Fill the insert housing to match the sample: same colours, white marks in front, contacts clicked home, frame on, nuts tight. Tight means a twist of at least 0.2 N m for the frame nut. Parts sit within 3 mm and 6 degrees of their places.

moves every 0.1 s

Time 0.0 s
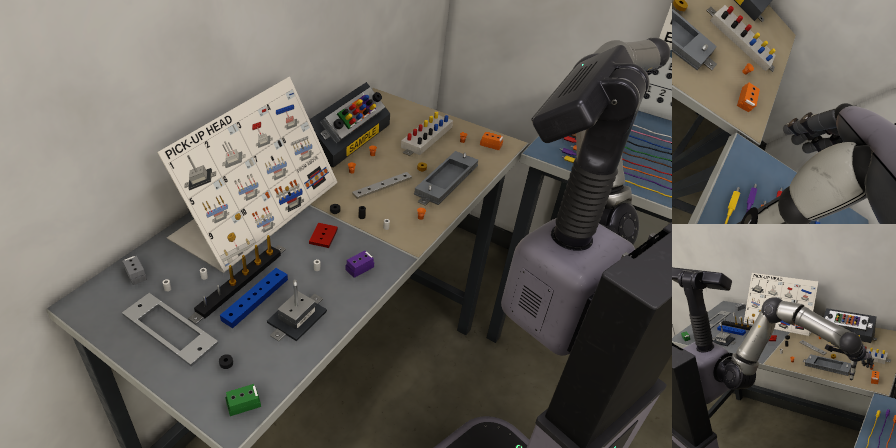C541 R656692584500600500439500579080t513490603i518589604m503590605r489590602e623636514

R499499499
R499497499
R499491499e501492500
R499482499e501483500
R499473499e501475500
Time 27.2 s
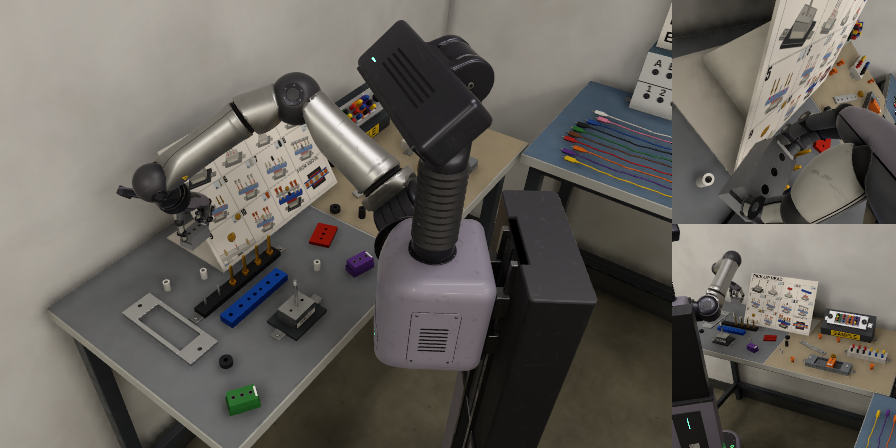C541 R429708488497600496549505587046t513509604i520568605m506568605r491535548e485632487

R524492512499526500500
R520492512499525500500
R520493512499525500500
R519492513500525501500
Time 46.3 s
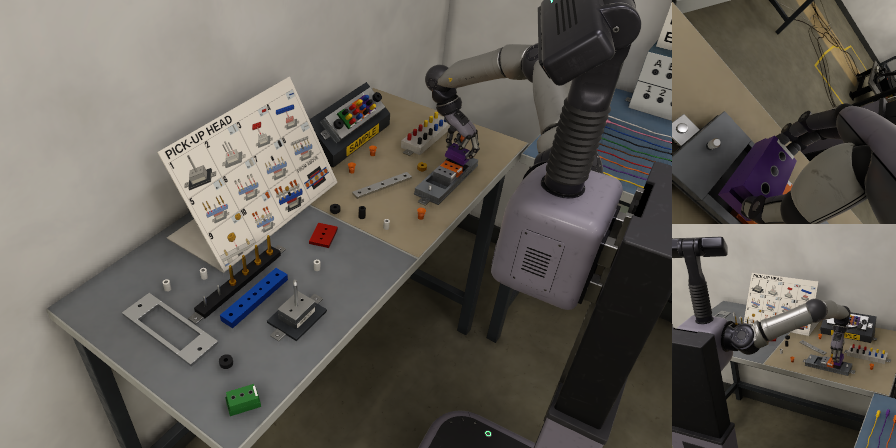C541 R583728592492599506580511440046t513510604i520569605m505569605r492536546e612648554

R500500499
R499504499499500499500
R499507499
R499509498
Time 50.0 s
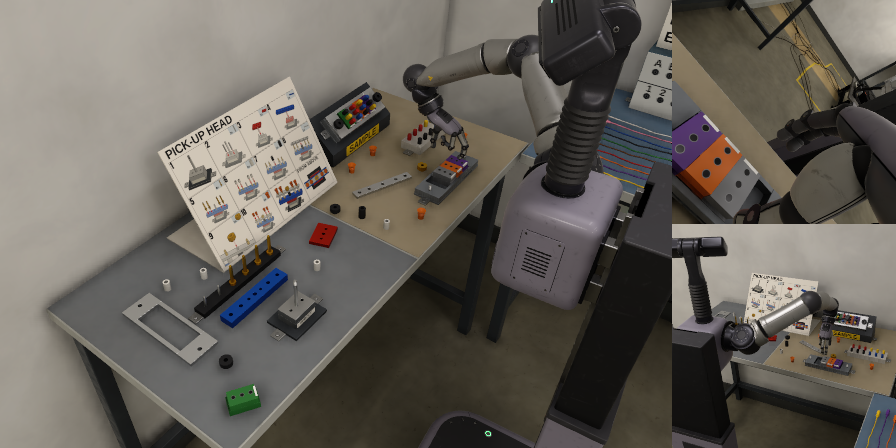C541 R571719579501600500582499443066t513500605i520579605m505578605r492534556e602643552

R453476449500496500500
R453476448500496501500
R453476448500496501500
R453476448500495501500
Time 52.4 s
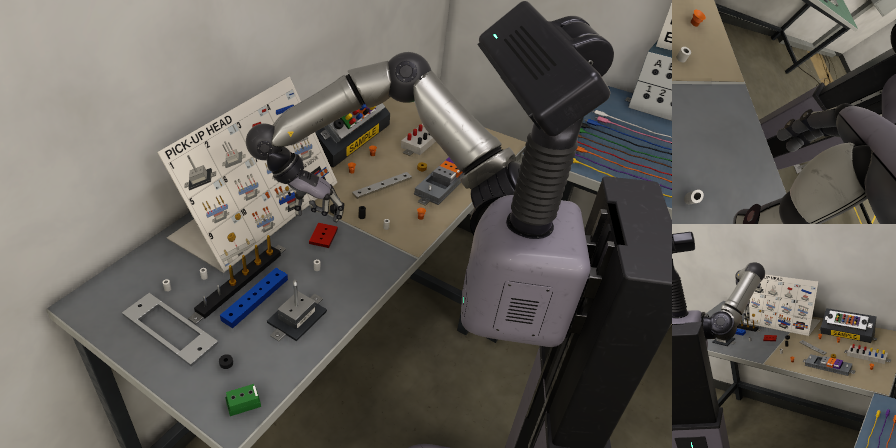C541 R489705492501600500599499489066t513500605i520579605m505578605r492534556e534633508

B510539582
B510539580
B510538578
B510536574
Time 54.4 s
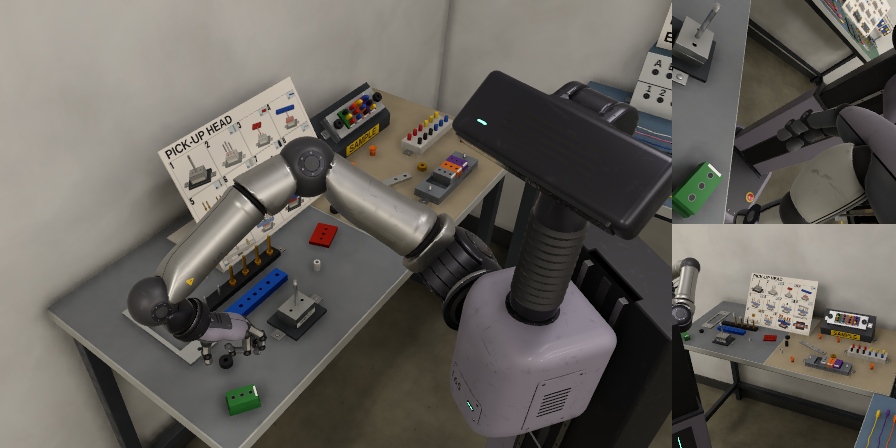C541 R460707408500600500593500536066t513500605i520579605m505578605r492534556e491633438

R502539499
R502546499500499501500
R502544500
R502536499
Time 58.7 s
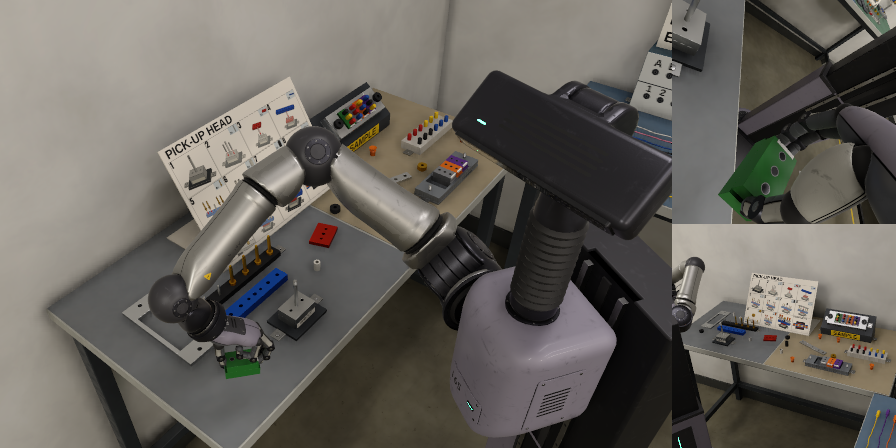C541 R463710409492600498596508527046t513509605i520569605m506568605r492534549e494632443

R506458498499504503500
R504472499
hold
Rr500501499
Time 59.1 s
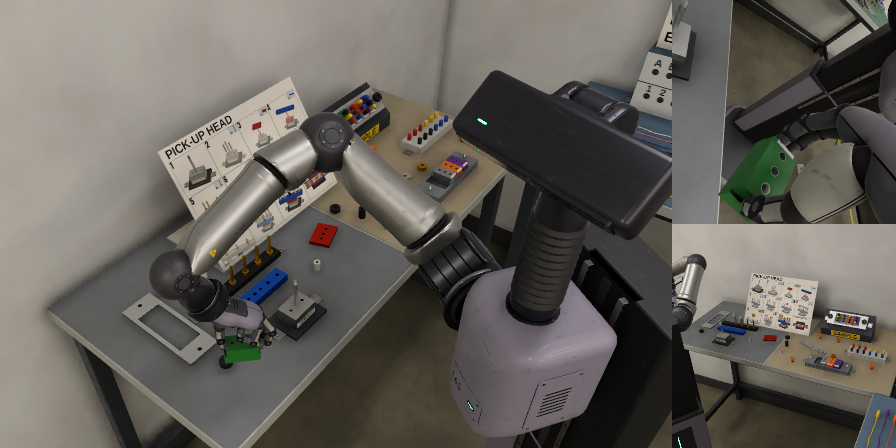C541 R464699408490599497597511523046t513509605i520569605m506568605r492535548e498628446

hold
hold
hold
R501499499 B498496495
B495489485
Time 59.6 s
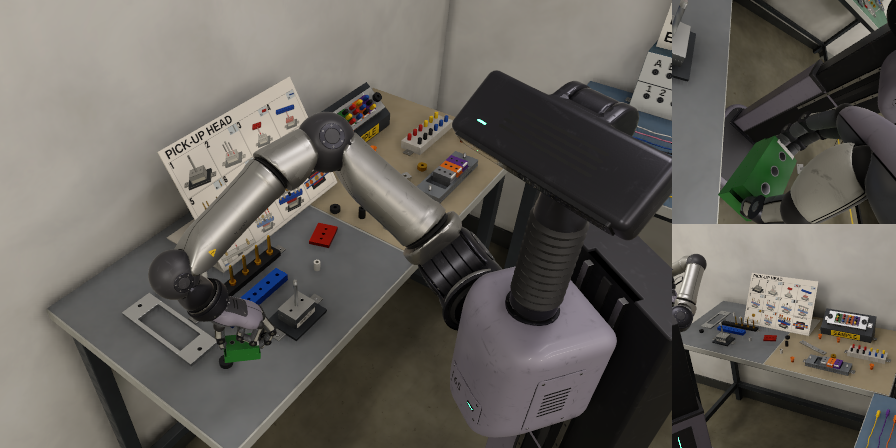C541 R464699408490599497597510523046t513509605i520569605m506568605r492536547e498627447

B491481474
B488473463
B484466453
B481460444
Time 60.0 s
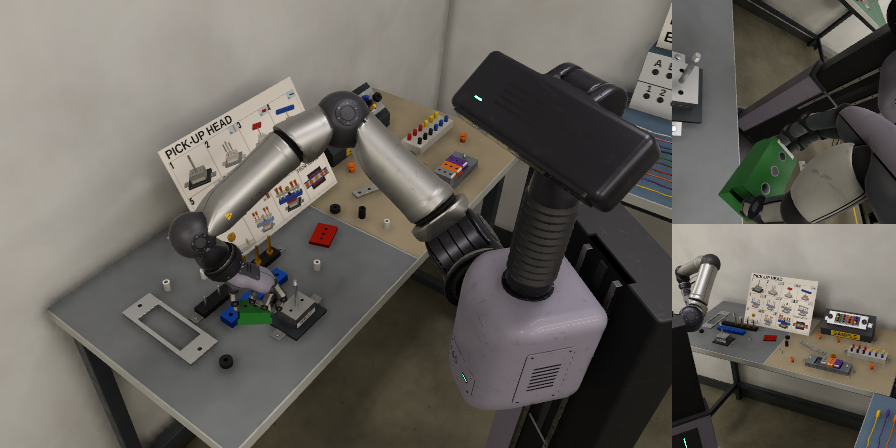C541 R468699432490599499599510513046t513509605i520569605m506568605r492536547e506627466

B478455437
B475450430
B473447425
B471444421
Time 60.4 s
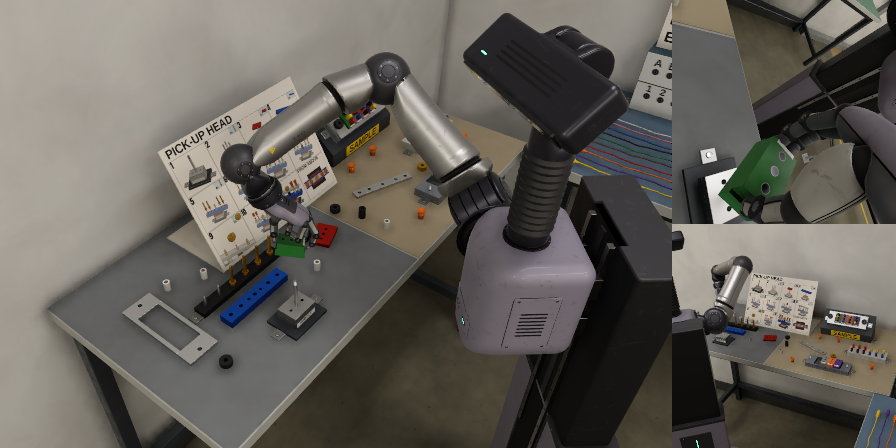C541 R483699476490599501599510493046t513509605i520569605m506568605r492536547e527627502

B471443419
B470442418
B471443419
B472445422
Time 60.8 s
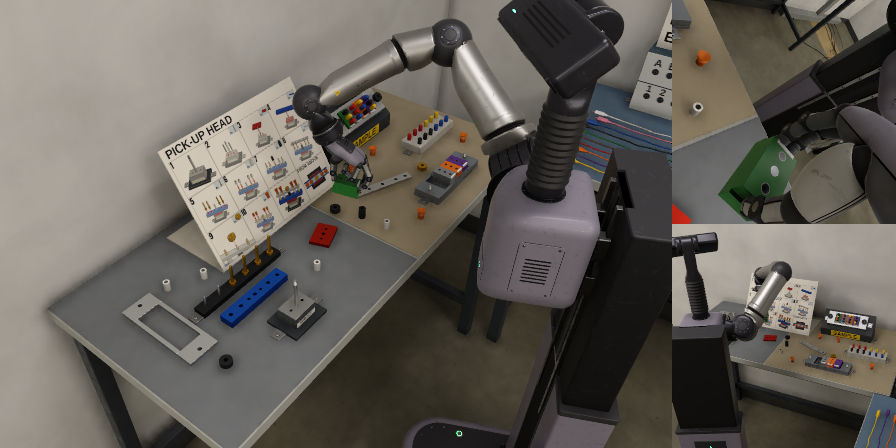C541 R508699518490599503595510472046t513509605i520569605m506568605r492536547e561627538

B473448426
B475452432
B478456438
B482462446
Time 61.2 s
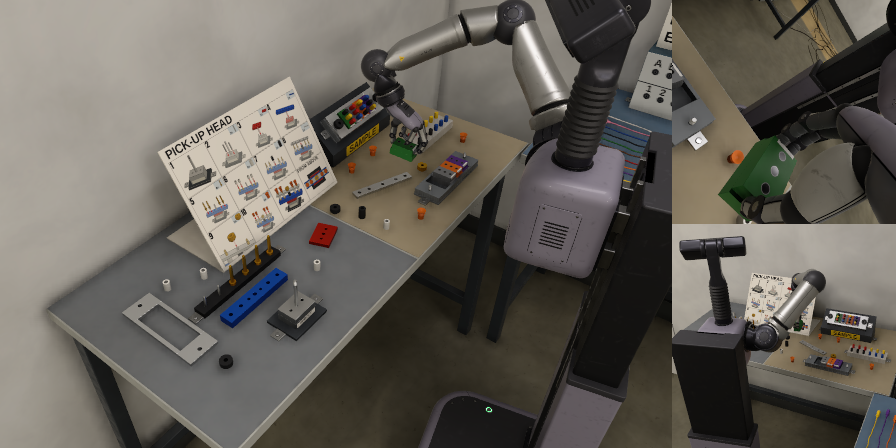C541 R542699554491599505587510453046t513509605i520569605m506568605r492536547e596627561

B485468455
B489475466
B492483476
B496491487
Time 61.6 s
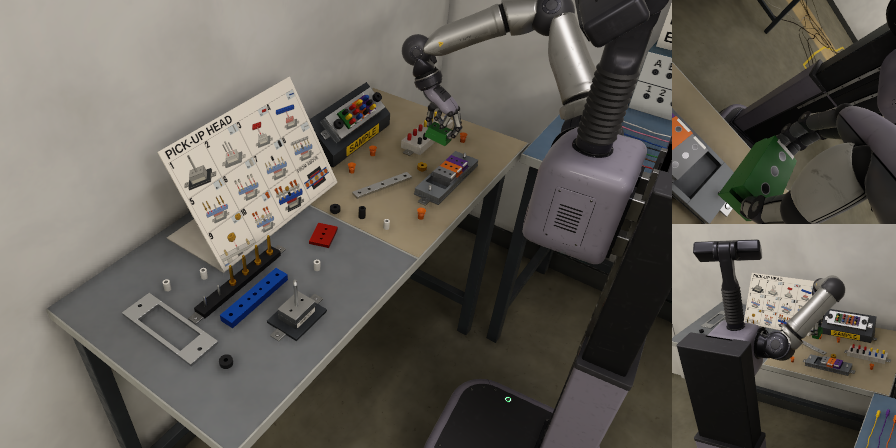C541 R566699572491599506580511442046t513509605i520569605m506568605r492536547e616627570

hold
hold
hold
hold
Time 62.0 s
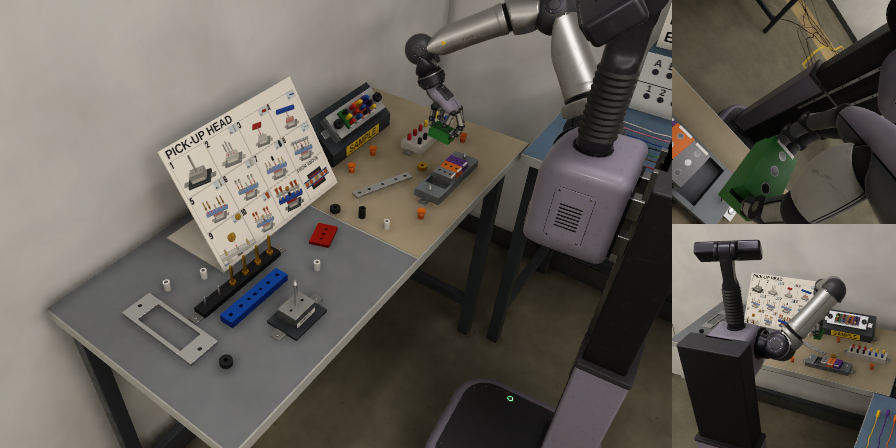C541 R566699572492599506580510441046t513509605i520569605m506568605r492536547e617627571

hold
hold
hold
hold
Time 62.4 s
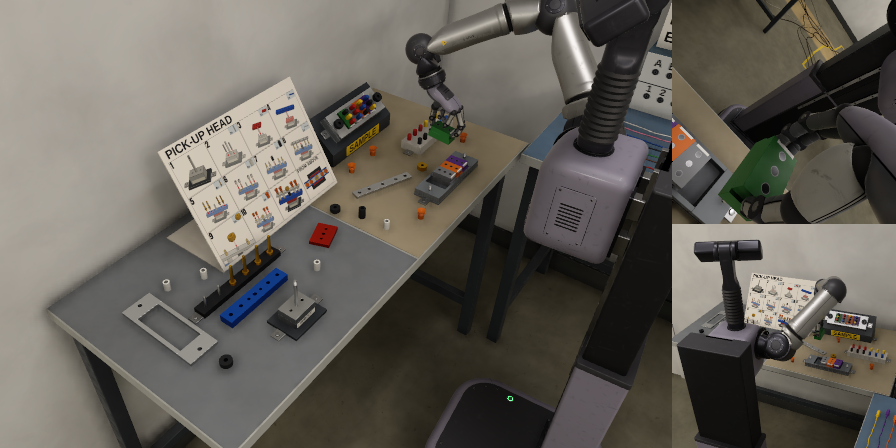C541 R567699573491599506580510441046t513509605i520569605m506568605r492536547e617627571

R500511499
R500524499
R500539499
R500546498500501500500
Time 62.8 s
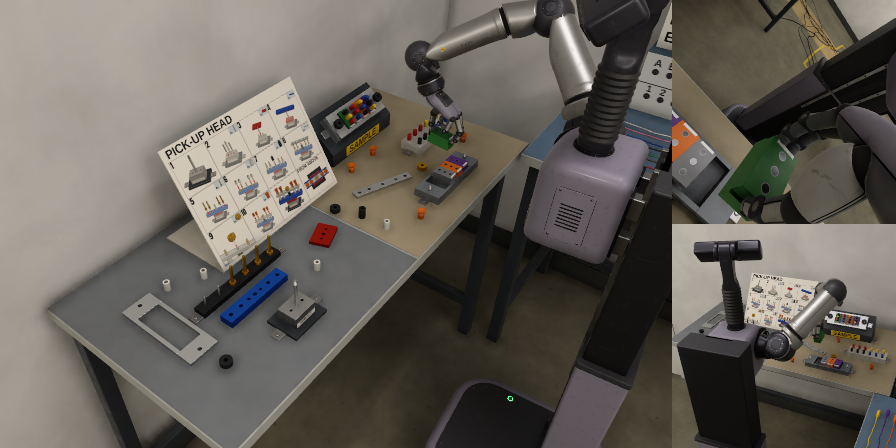C541 R567703573492599506580510441046t513509605i520569605m506568605r492536547e616630572

R500544498
R500537498
R500523498
hold
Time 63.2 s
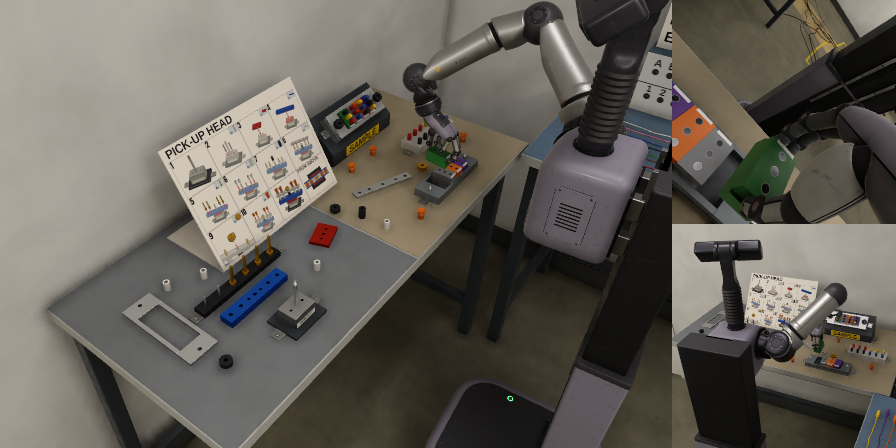C541 R567718572492599506580510440046t513509605i520569605m506568605r492536547e612635574

hold
R501500499
hold
hold
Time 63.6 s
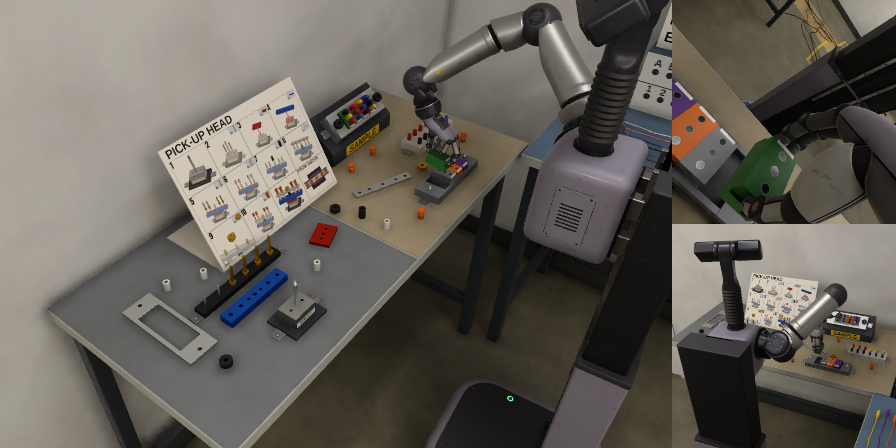C541 R567719572492599506580510440046t513509605i520569605m506568605r492536547e612635574

hold
R502507497
R503516496500499499500
R503523496
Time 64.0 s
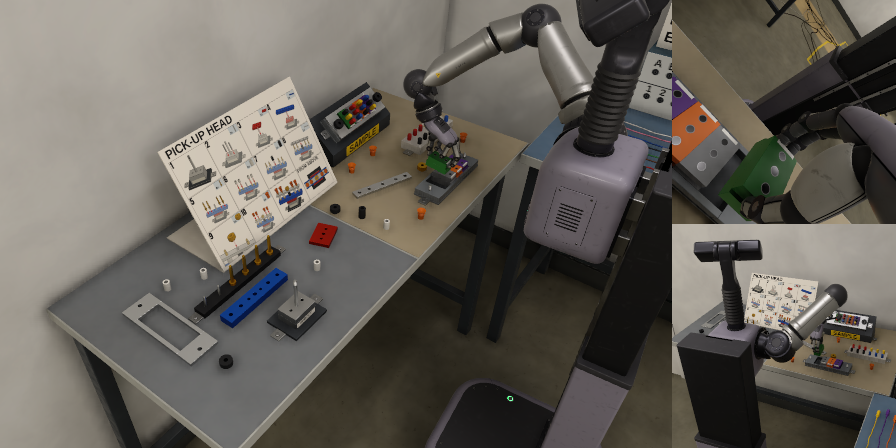C541 R567722572492599506580510441046t513509605i520569605m506568605r492536547e611636574

R502523497
R501516498500500500500
hold
hold
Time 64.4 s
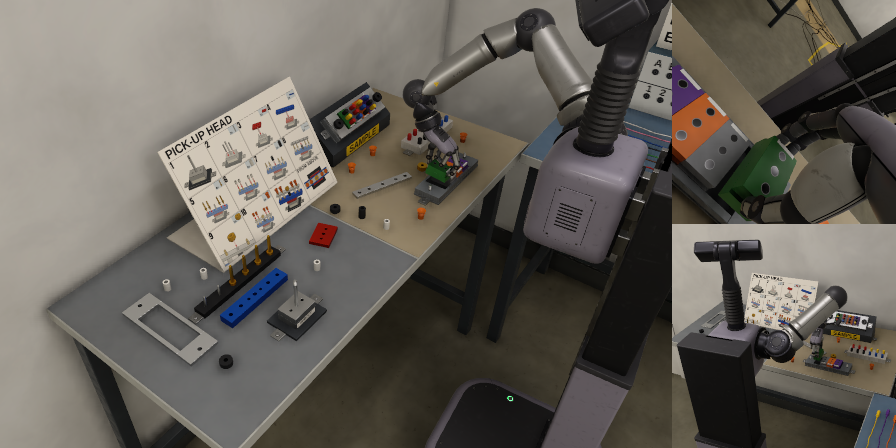C541 R568727572492600506580510441046t513509605i520569605m506568605r492536547e609638575

hold
R500500498
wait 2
R500501499
R500503499
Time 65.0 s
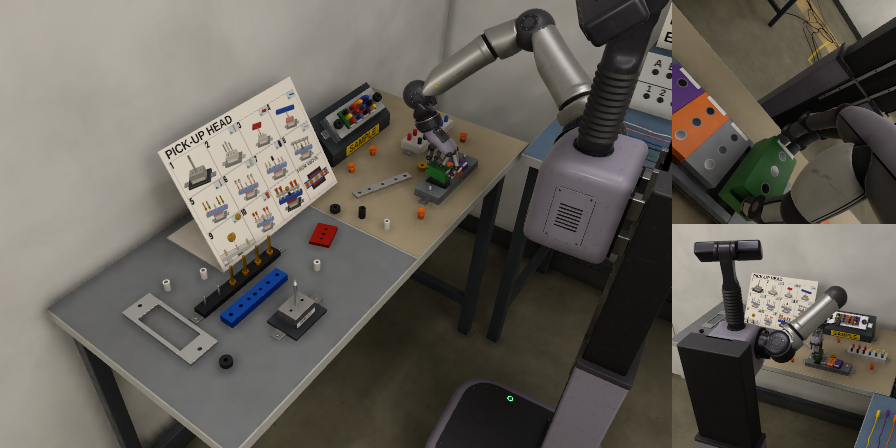C541 R568728572492600506580510441046t513509605i520569605m506568605r492536547e609639575

R500507499
R501509499
R501510500
R502509500
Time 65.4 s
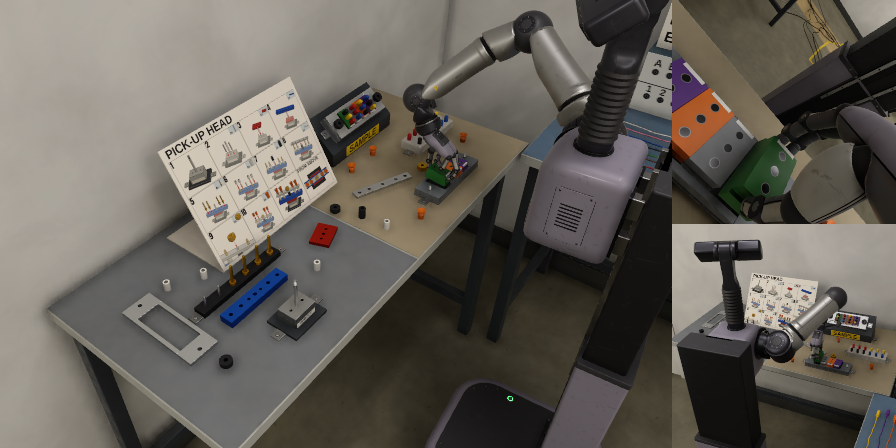C541 R568730572492600506580510441046t513509605i520569605m506568605r492536547e608640575

R501508500
R502506499
R502504498
R503502497499500500500
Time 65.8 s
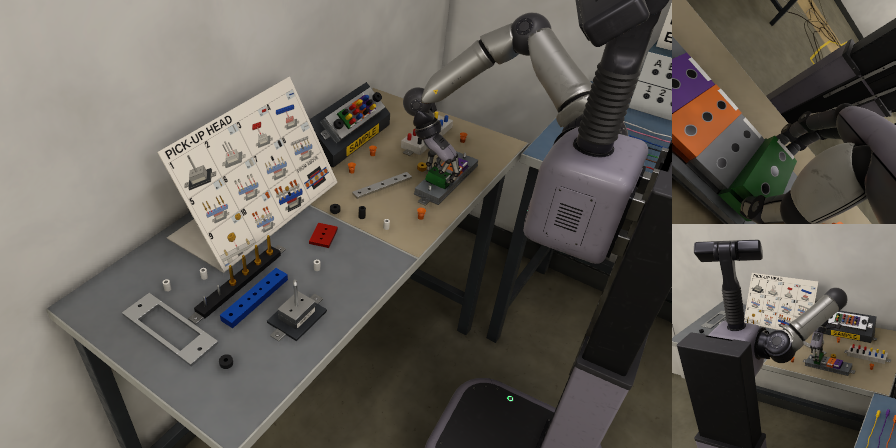C541 R568733572492600506580510441046t513509605i519569605m506568605r492536547e608641576

R502501498499500499500
R500502499498500497500
R499503500496500495500
R498506500495500494500
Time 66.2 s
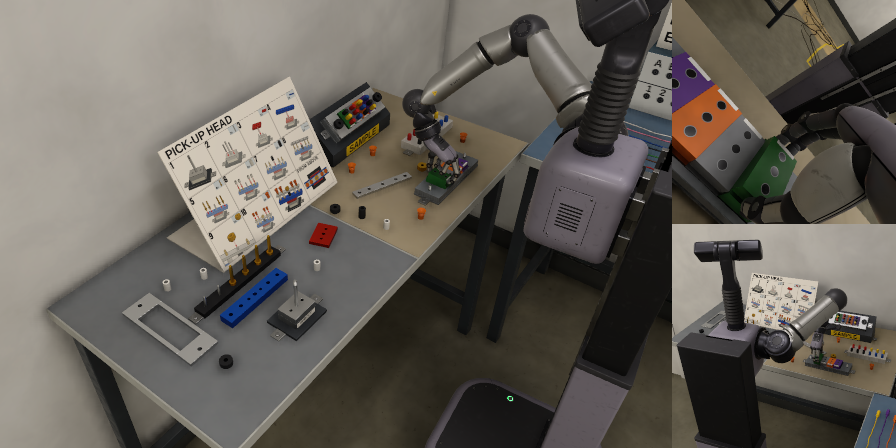C541 R569734572494600504580508441046t513509604i519568605m506568605r492536547e607643576

R498510501495500494500
R498510500
hold
hold
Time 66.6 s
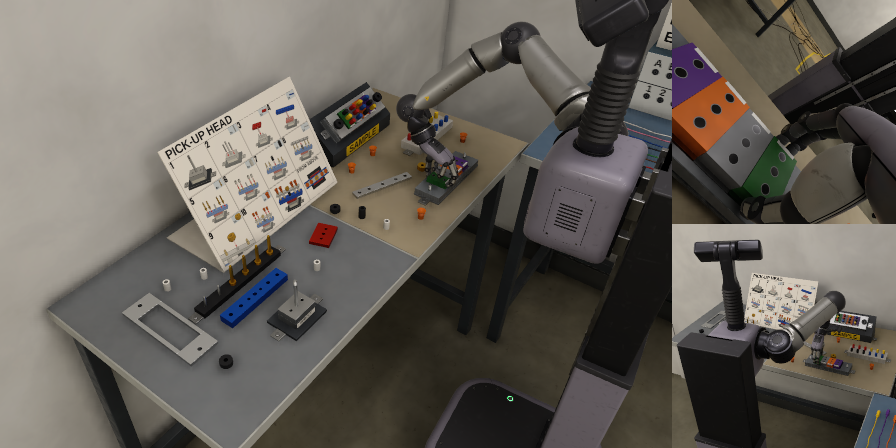C541 R568737572500600499580500440046t513509604i519568605m506568605r492536547e603647576

hold
hold
R500500499500500499500t501512499i500495500m500494499
Rt500499500i500499500m500499500
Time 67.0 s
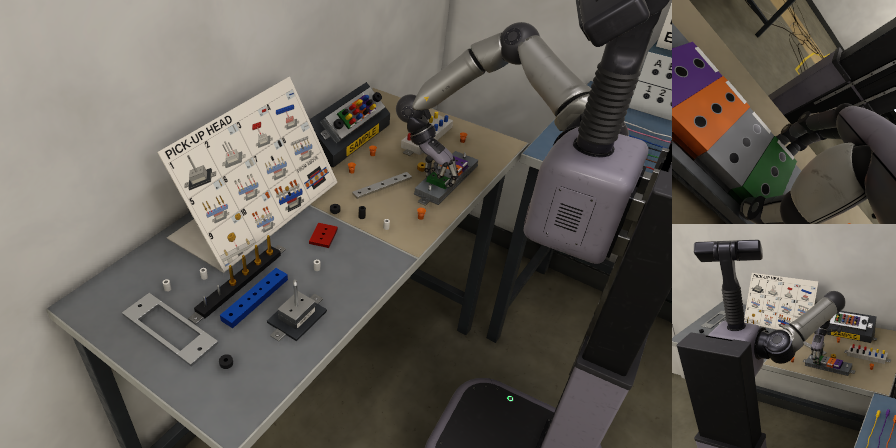C541 R568737572500600499580499440047t513508604i520568606m506568605r492536547e603647576

R500499499t500498500i500501500m500501500
Rt500498500i500503500m500503500
Rt500497500i500504500m500504500
Rt500494500i500507500m500507500r500499502
R500499499t500495500r500499504
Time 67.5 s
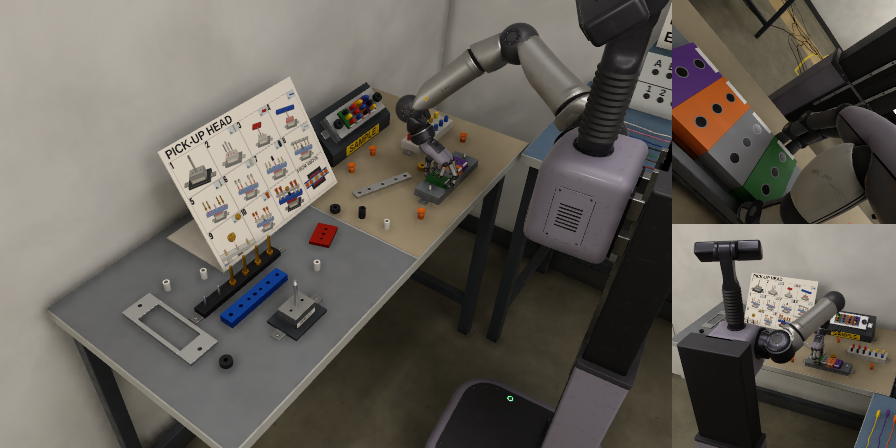C541 R568737572501600499580499440056t513504605i520573606m506573605r492535547e603647576

Rt500498500r500498505
R500492499r500499505
R500479499r500499505
R500468499
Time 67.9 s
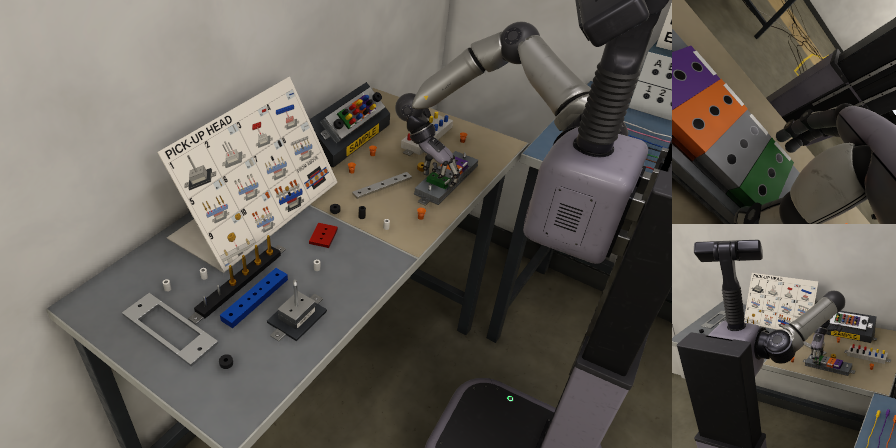C541 R568735572501600499580499441062t513502604i520576606m506576605r492534553e603646576

R500463499r500500502
R500468499
hold
R500490499
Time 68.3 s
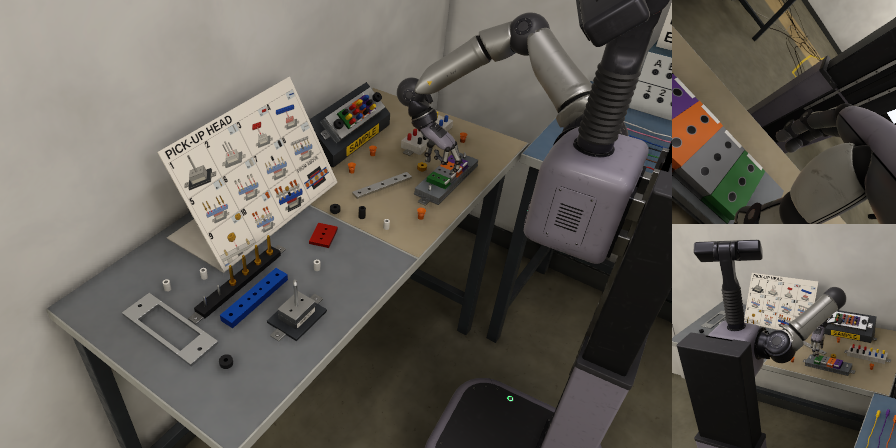C541 R568725572500600499580499441062t513502604i520576606m506576605r492534555e607641575

hold
hold
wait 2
Rt500499500i500502500m499496499
Rt500495500i497506500m499481493
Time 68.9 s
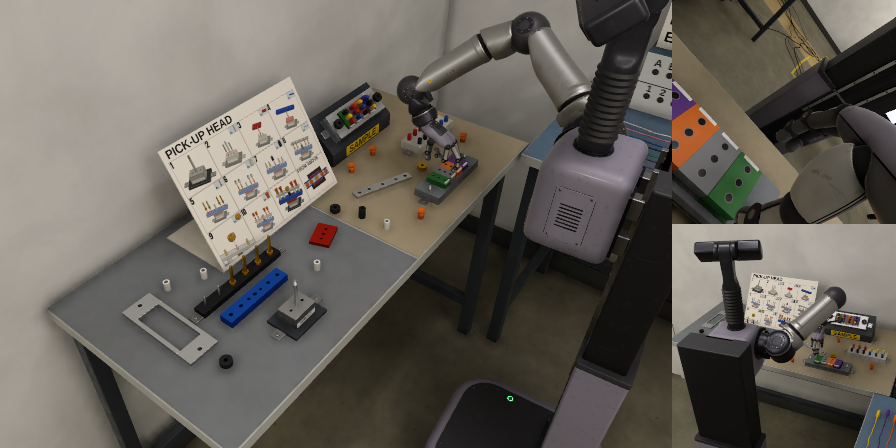C541 R568724572501600499580499440062t513502604i520577606m505576605r492534555e607640575

Rt500491499i495510499m499464475
Rt500490499i494510498m500466462
Rt500492499
hold
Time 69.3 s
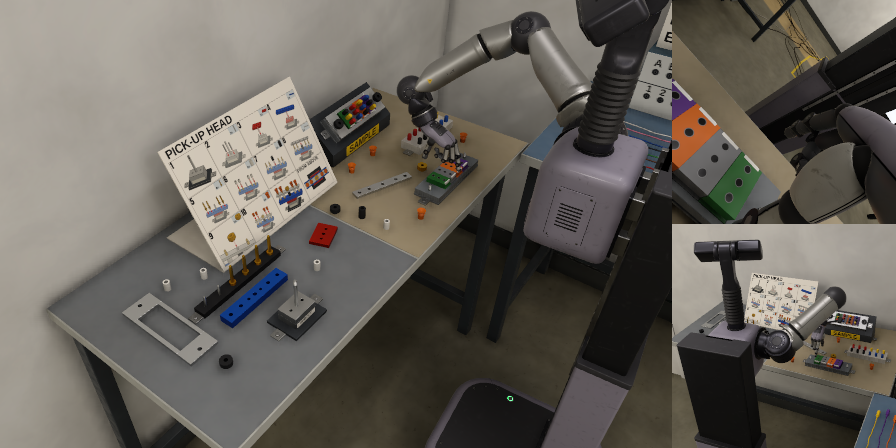C541 R568724572501600499580499440059t513491604i514588604m505537570r492534555e607640575

Ri499501500m500498494
Rm500500496
hold
R500499500500499500500t500504501i500491502
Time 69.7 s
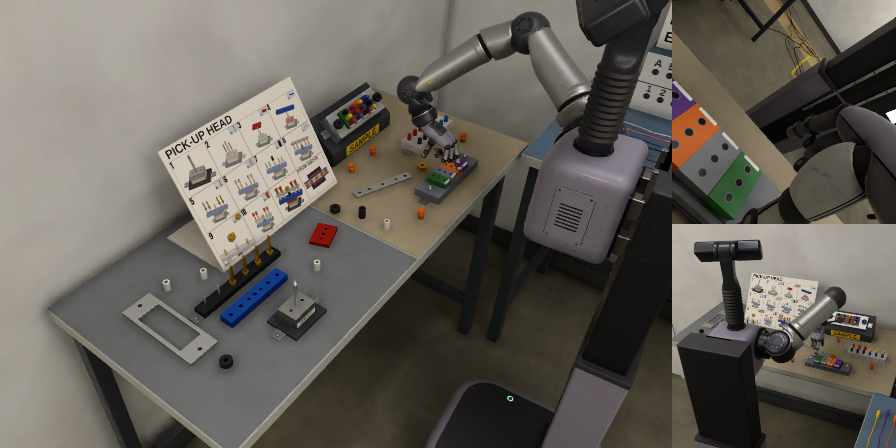C541 R568724572501600499580499440061t513489603i513589604m505536564r492534555e607640575

R500499510500493500500t500512501i500488501
R500499521500486500500t500512501i500489501
R499500530500479500500t500513500i500489500
R499500534500476500500t500511500i500488500
